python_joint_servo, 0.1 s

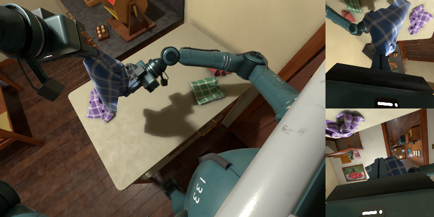R joints 68 28 -65 91 112 -44 -44, 505 69 1032, 6 94 -34, -100 7 0, 2. L joints 108 34 -58 91 99 -97 34, 478 96 1264, 38 -44 -81, 54 82 -18, 3. Torso joints 366. Base. Camera 153 85 1505, 41 -17 -90, -56 -83 -9
right.servo_j([1.178, 0.497, -1.142, 1.595, 1.963, -0.768, -0.770])
right.gripper.move(0.002)
left.servo_j([1.884, 0.594, -1.008, 1.586, 1.722, -1.685, 0.593])
left.gripper.move(0.003)
torso.move(0.366)
base.move(0.000, 0.000, 0.000)

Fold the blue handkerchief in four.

right.servo_j([1.245, 0.527, -1.147, 1.601, 1.963, -0.844, -0.718])
right.gripper.move(0.003)
left.servo_j([1.864, 0.608, -0.992, 1.589, 1.732, -1.674, 0.531])
left.gripper.move(0.005)
